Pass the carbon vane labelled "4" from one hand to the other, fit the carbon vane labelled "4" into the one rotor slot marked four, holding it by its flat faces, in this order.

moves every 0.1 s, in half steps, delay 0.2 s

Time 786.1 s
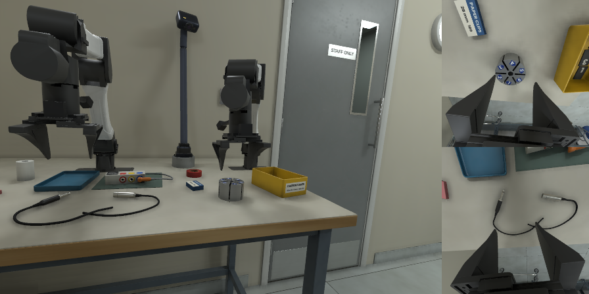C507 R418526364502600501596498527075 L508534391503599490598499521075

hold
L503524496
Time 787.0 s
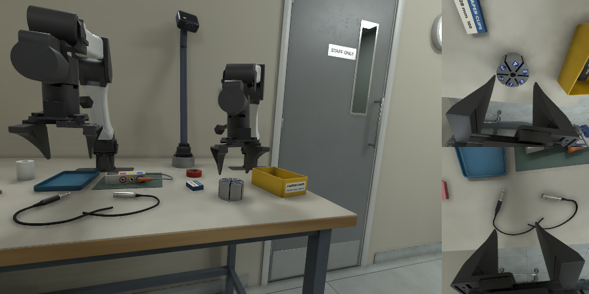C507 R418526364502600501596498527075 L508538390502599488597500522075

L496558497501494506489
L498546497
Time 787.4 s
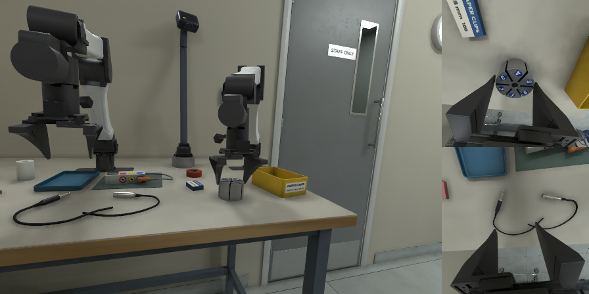C507 R418526364502600501596498527075 L507544391500599489597502523069

hold
L500532496502496503493
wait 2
L492508498497492502500
L485486502493488499500
L480484505490484499500
L476484507490480499500
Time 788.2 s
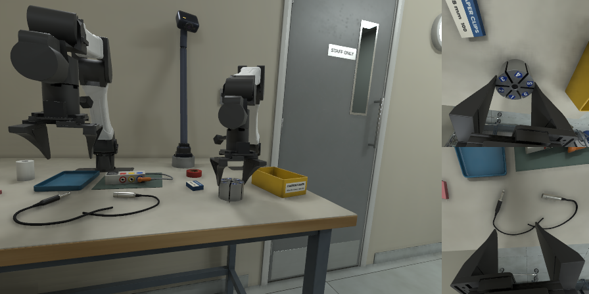C507 R418526364502600501596498527075 L507544391500599489597502523069

L473486508491478500500
L466486510493478499500
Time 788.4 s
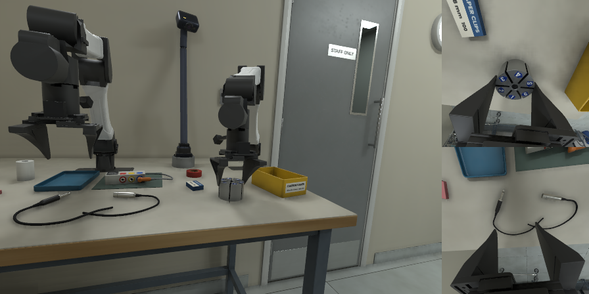C507 R418526364502600501596498527075 L506544391501599488596502527069

L463488512494478501500
L459488514495480503500
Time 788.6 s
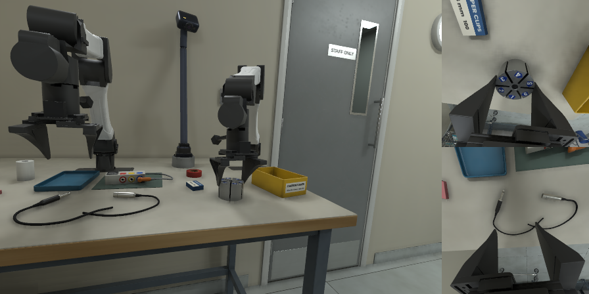C507 R418526364502600501596498527075 L506543391503599487595501531069

L457488513494480506500
L455490514494480506500
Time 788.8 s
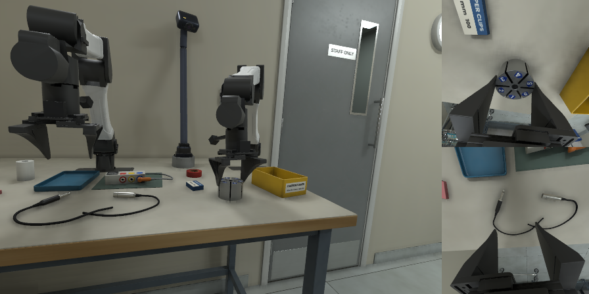C507 R418526364502600501596498527075 L505543392505599487593500536069

L453490515494482506500
L455490514494484506500
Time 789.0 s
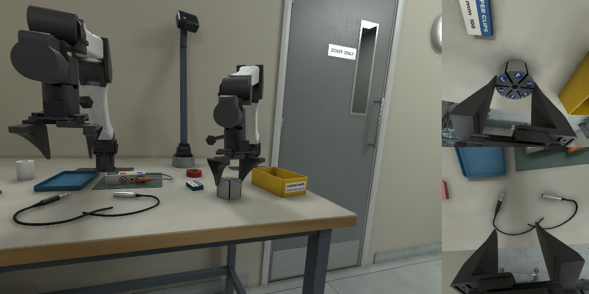C507 R418526364502600501596498527075 L503543392505599487592501540069

L458490512496488505500
L463490512496490505500
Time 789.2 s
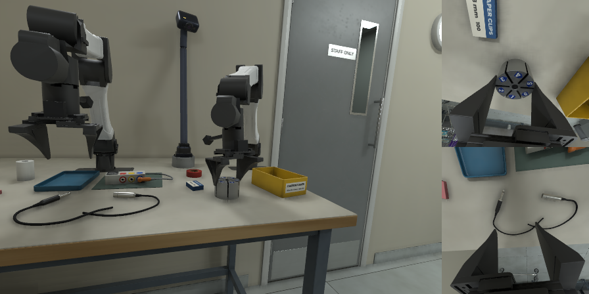C507 R418526364502600501596498527075 L502543393505599487590501543069

hold
L474490508
